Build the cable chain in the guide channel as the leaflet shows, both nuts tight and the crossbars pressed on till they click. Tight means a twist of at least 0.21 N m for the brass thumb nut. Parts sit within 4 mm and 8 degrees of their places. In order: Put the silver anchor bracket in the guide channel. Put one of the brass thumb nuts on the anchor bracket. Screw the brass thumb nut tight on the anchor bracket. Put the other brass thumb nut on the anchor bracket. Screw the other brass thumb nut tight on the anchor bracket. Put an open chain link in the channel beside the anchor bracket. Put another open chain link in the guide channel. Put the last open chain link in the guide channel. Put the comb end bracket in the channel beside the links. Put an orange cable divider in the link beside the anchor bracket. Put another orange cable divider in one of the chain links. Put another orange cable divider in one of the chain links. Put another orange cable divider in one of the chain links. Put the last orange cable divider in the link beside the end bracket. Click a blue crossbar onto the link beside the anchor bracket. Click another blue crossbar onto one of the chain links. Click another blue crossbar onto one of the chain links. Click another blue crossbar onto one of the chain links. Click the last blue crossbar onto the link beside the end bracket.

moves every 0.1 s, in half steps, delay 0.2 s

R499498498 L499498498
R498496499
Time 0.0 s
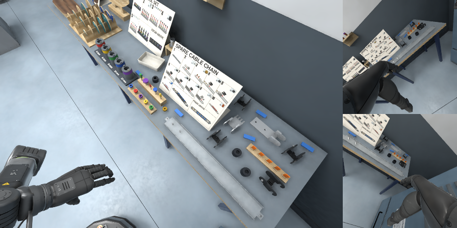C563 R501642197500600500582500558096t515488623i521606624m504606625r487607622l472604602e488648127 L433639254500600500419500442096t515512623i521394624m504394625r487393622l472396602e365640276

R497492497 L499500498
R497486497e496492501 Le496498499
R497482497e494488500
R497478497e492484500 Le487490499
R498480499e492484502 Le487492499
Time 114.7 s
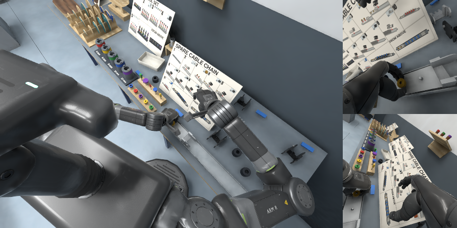C563 R525655338497598517482483597076t515501624i524592626m507592625r490541566l478539560e580636250 L494700339500600500445500416022t515472625i524435626m507434626r490460566l479460560e405662342

Lt502483494i498508497m499511496r500500497l500500498
Lt502479493i498511496m499512495
Lt502480493r500500497l501500497
L498498499500510500500t502480493i499511496m500512495r500500497
L498498499500524500500t502479493r500500497l501499498
L498498499500534500500i498511497r500500497l500500498
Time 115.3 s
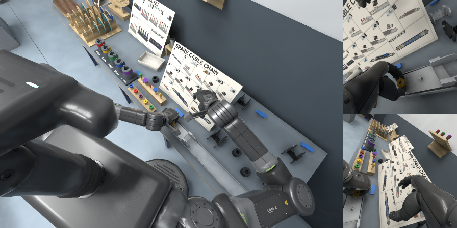C563 R525655338497598517482483597076t515501624i524592626m507592625r490541566l478539560e580636250 L494700338500600500443500418019t515470624i524436625m506436625r490460562l479460556e404662342

L498498499500538500500t501478492m499513495r500500497l500500498
L498498499500540500500t501477492i498512496l500500498
L498498499500540500500t501476491i498513496m499514495r500499497l500499498
L500498500500536500500t502473490i498515495m500515494l500499498
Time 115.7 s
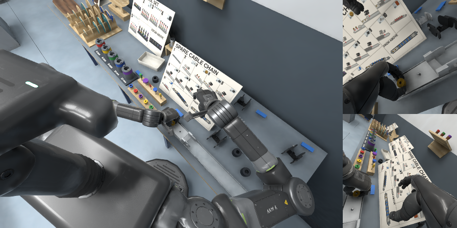C563 R525655338497598517482483597076t515501624i524592626m507592625r490541566l478539560e580636250 L494700338499600500423500436019t516470624i524436625m506436625r490460559l479460554e399657346

L498498501500532500500t502472489l500499498
L498498499500530500500r500499499
L498498499498528501500l500499499e489472520
L498498499498528501500
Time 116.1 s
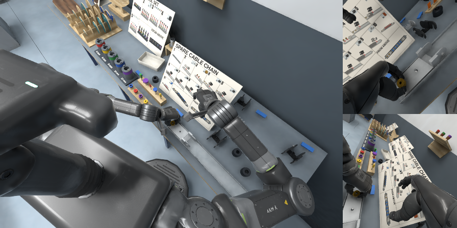C563 R525655338497598517482483597076t515501624i524592626m507592625r490541566l478539560e580636249 L494700339499600501411500454018t516470624i524437625m507436625r490459557l478459552e396653349

L498498499499528498500r500498499
L498498499499528498500
L498498499500528500500
L499498498500528500500
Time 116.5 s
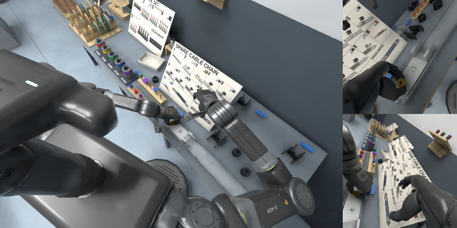C563 R525655338497599517482483597076t515501624i524592626m507592625r490541566l478539560e580636249 L494700339500600500403500476018t516470624i524437625m507436625r490457556l478458551e394647353

L499498498500528500500
L498498499500530500500
L498498499500530500500
L498498499498528501500
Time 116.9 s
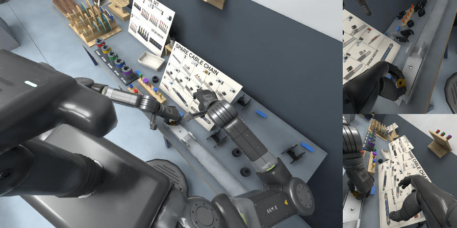C563 R525655338497599517482483597076t515501624i524592626m507592625r490541566l478539560e580636249 L494700339500600500400500496018t516470624i524438625m507436625r490457556l478458551e394642357

L498498499498528501500
L499498498500528500500
L499498498500528500500
L499498498500530500500
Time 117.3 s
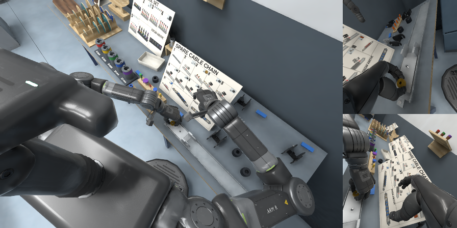C563 R525655338497599517482483597076t515501624i524592626m507592625r490541566l478539560e580635249 L494700339499600500401499517018t516470624i524438625m507436625r490457556l478458551e395638360

L498498499500530500500
L498498499500528500500e514478513
L499498498500528500500
L499498498500528500500
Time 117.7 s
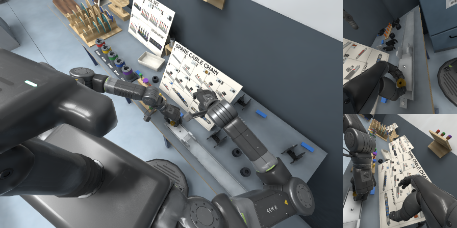C563 R525655338497599517482483597076t515501624i524592626m507592625r490541566l478539560e580636249 L494700339500600500407500537018t516470624i524438625m507436625r490457556l478458551e398634362

L497498497500528500500
L499498496500522500500
hold
hold
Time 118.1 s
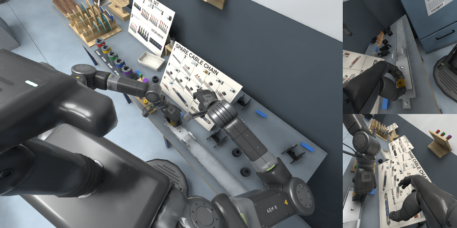C563 R525655338497599517482483597076t515501624i524592626m507592625r490541566l478539560e580636249 L494700339500600500416500554018t515470624i524438625m507436625r490457556l478458551e401632363

Lt501473490i497512496
Lt500486496i499506498m500507497
Lt501500500i501500500m500500501
Lt500501500i501499500m500499500
L498498499t500501500i500498500m500498500
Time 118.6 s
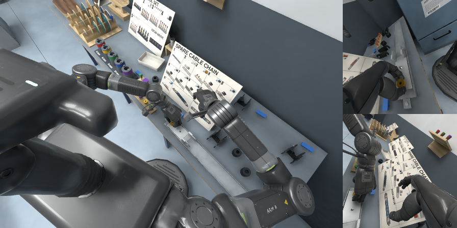C563 R525655338497598517482483597076t515501624i524592626m507592625r490541566l478539560e580636249 L494700339500600500416500555019t515471624i524438625m507436625r490457556l478458551e401632363

Lt500501500i500498500m500498500
Lt501502500i500497500m500497500
Lt501508499i500491500m500491499r500501502l500500502
Li499491500m500491499r500502506l501502505
Lt500505500m500495500r500502504l501503505
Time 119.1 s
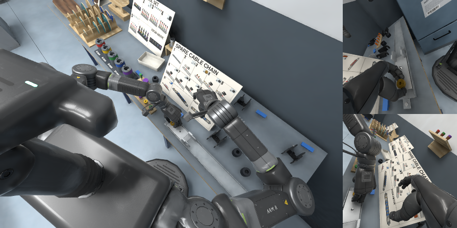C563 R525655338497599517482483597076t515501624i524592626m507592625r490541566l478539560e580636249 L494700338499600500416500555029t515476624i525432625m507430626r490457556l478458551e401632363

Lr500503504l501502505
Lr500502503l500500503
Lr500501503l500500502
L499498498500488500500l500500502
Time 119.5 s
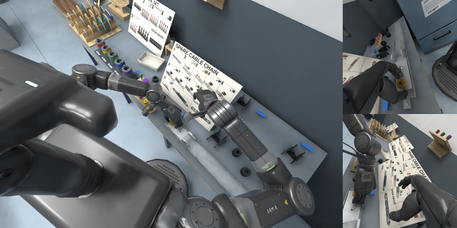C563 R525655338497599517482483597076t515501624i524592626m507592625r490541566l478539560e580636249 L494700338499600500416500555040t515481624i524426625m507425625r490460562l479461557e401632363

L499498498500468500500r500500502
L498500499500454500500
L498498499500446500500r500499501
L498498499500444500500r500499501
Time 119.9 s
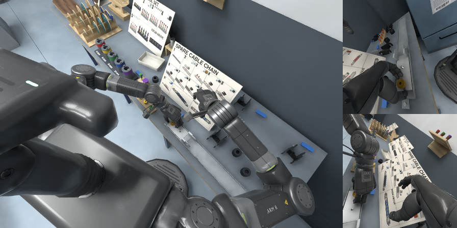C563 R525655338497598517482483597076t515501624i524592626m507592625r490541566l478539560e580636249 L494700339499600500407499538040t515481624i524426625m507425625r490461565l479461559e398633362

L498498499500442500500
L499498498502444499500
L499498498502444499500
L499498498500442500500
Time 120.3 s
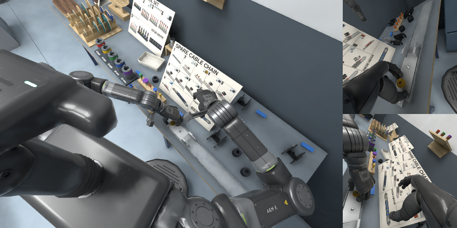C563 R525655338497599517482483597076t515501624i524592626m507592625r490541566l478539560e580636249 L493700338499600500400499498040t515481624i524426625m507425626r491460566l479461560e394640358

L500498500500442500500
L499498498502442499500
L499498498502444499500e524540475
L499498498502444499500
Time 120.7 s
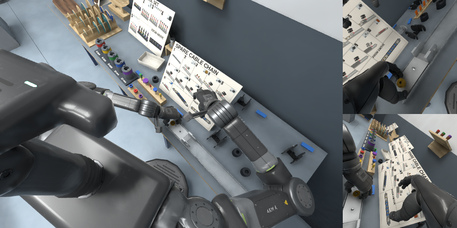C563 R525655338497599517482483597076t515501624i524592626m507592625r490541566l478539560e580636249 L493700339499600500409499458040t515481624i524426625m507425626r491460566l479461560e395650352

L499500498501444502500
L499500498501446502500
L499498498500452500500
L499498498500468500500
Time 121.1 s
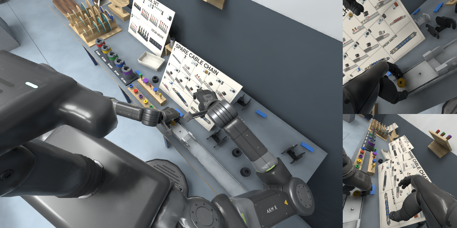C563 R525655338497598517482483597076t515501624i524592626m507592625r490541566l478539560e580636250 L493700339500600500433499426040t515481624i524426625m507425626r490460566l479461560e402658346

L499498498502486501500
hold
L498500499500500500500
hold
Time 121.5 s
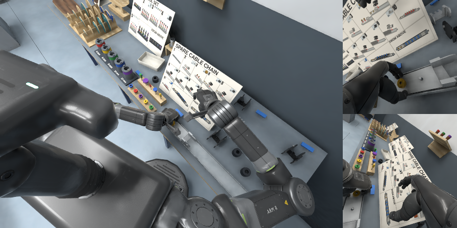C563 R525655338497598517482483597076t515501624i524592626m507592625r490541566l478539560e580636250 L494700338499600500445500416040t515481624i524426625m507425626r490460566l479461560e405661343

Lt500499500m500501500
Lt500495500i500505500m500506500
hold
Lt500495500i500505500m500506500
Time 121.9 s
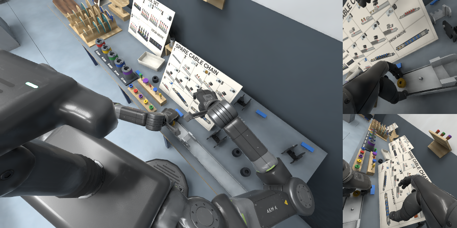C563 R525655338497598517482483597076t515501624i524592626m507592625r490541566l478539560e580636250 L494700338500600500445500416037t515479624i524427625m507427626r491460566l479461560e405661343

Lt500496500i500505500m500506500
Lt499496500i500505500m500506500
Lt499496500i500505500m500503500
Lt500495500i500505500m500500499
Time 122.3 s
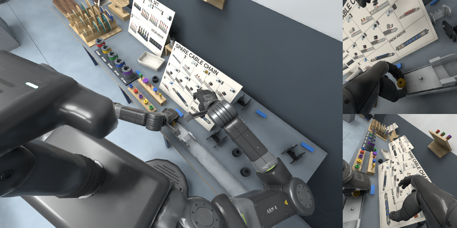C563 R525655338497598517482483597076t515501624i524592626m507592625r490541566l478539560e580636250 L494700338500600500445500416026t516474625i524433625m507434626r491460566l479461560e405661343

Lt500499500i500501500m499503499
Lt501488497i499506498m499508497r500500499l500500499
Lt502478492i498511496m499513495r500500497l501500497
Lt502479493
Lt502479493i498511497m500513496r500500497l501500497
L498498499500510500500m500513495r500500497e494488510
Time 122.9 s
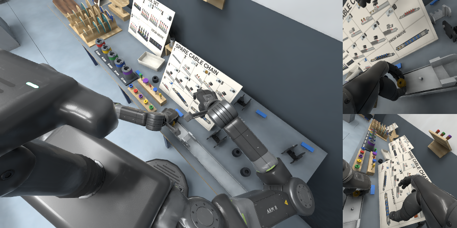C563 R525655338497598517482483597076t515501624i524592626m507592625r490541566l478539560e580636250 L494700338499600500445500417019t515470624i524437625m506436625r491460564l479461558e405661343

L498498499500524500500t502478492i498512496l500500498
L498498499500536500500m499514494r499500497l500500498
L498498499500538500500t501476491i498513495l500500498
L498498499500538500500t501473489i498514495m499515493r500499497l500499498
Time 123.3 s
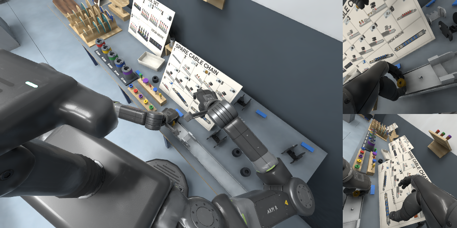C563 R525655338497598517482483597076t515501624i524592626m507592625r490541566l478539560e580635249 L494700338499600500439500421019t516470624i524437625m507436626r491460561l479460555e404659345

L498498499500538500500t501472489m499516493l500499498
L498498499500536500500
L498498499498532499500i497514495m500516493r499499499l500499499
L498498501498530499500
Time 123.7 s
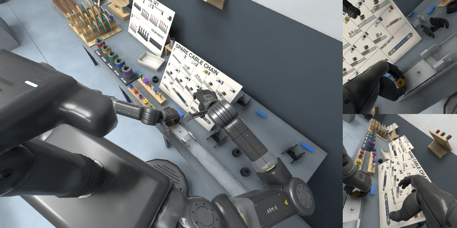C563 R525655338497598517482483597076t515501624i524592626m507592625r490541566l478539560e580636249 L494700338499600501417500444018t516470624i525437625m505436625r490459557l479459552e398653350

L498498499500530500500e491472519
L498498499500528500500r500498499l500499499
L498498499500528500500
L498498499500528500500
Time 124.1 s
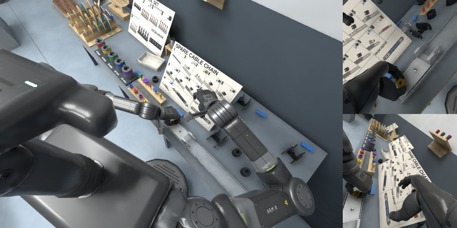C563 R525655338497598517482483597076t515501624i524592626m507592625r490541566l478539560e580635249 L494700338499600500407499463018t516470624i524437625m506436625r490459557l478459552e395648353

L498498499500528500500
L498498499500528500500
L498498499500530500500
L498498499498530501500
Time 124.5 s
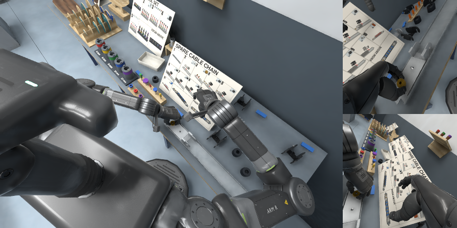C563 R525655338497598517482483597076t515501624i524592626m507592625r490541566l478539560e580635249 L494700338499600500401499483018t516470624i524437625m506436625r490457556l478458551e394643356

L499498498498528501500
L499498498500528500500
L498496499500528500500
L498498499500528500500
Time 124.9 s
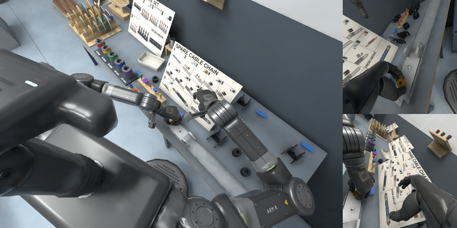C563 R525655338497599517482483597076t515501624i524592626m507592625r490541566l478539560e580635249 L494700339499600500400499504018t516470624i524437625m506436625r490457556l478458551e395638359

L499498498500528500500t500472489
L498498499500530500500
L498498499499530498500e514474515
L499498498500530500500
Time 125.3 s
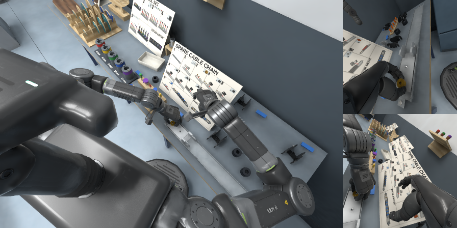C563 R525655338497598517482483597076t515501624i524592626m507592625r490541566l478539560e580635249 L494700338499600500403499524018t515470624i524438625m506436625r490457556l478458551e397634362

L499498498500528500500
L499498498500528500500
L499498498500528500500
L499498498500522500500
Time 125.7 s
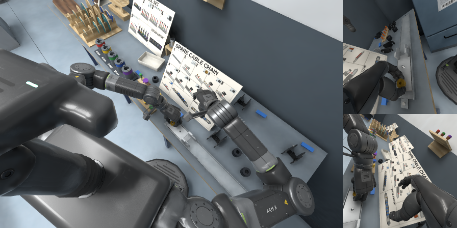C563 R525655338497599517482483597076t515501624i524592626m507592625r490541566l478539560e580636250 L494700338500600500410500544018t515470624i524438625m506436625r490457556l478458551e400630364

hold
hold
Lt501473490i498513496m500515494
Lt500487496i499506498m500507497
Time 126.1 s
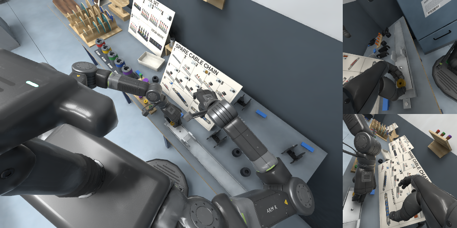C563 R525655338497599517482483597076t515501624i524592626m507592625r490541566l478539560e580636250 L494700339500600500416500555018t515470624i524438625m506436625r490457556l478458551e401630364

Lt500501500i500499500m499500500
Lm499499500
Lt500501500i500498500m500498500
Lt500501500i500498500m500498500
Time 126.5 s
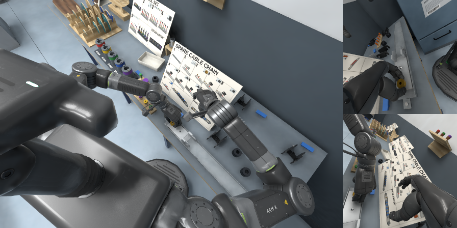C563 R525655338497598517482483597076t515501624i524592626m507592625r490541566l478539560e580636250 L494700338500600500416500555022t514473624i524436625m506435626r490457556l478458551e401630364

Lt500502500i500497500m500497500
Lt500508500i500491500m500492500r500500503l500501501
Lr500501504l501503503
Lr500502507l501502506
Lt501502500i500498500r500501504l501501504
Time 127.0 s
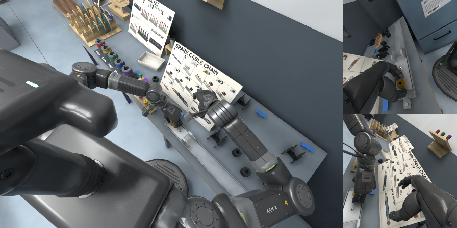C563 R525655338497599517482483597076t515501624i524592626m507592625r490541566l478539560e580636249 L494700338500600500416500555036t514479625i524428625m506427626r490457558l478459552e402630364

Lr500500503
Lr500500502l500500502
Lr500500502
hold
L498498499500488500500r500501501l500500502
L498498501500468500500r500501501
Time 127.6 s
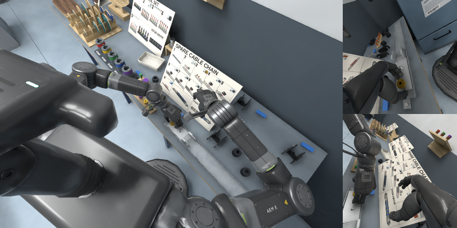C563 R525655338497598517482483597076t515501624i524592626m507592625r490541566l478539560e580636250 L494700338500600500416500555040t515481624i524426625m506426626r490459564l478460558e402630364

L498498499500454500500r500501501
L498498499500446500500
L499498498500444500500
L499498498500444500500l501501500
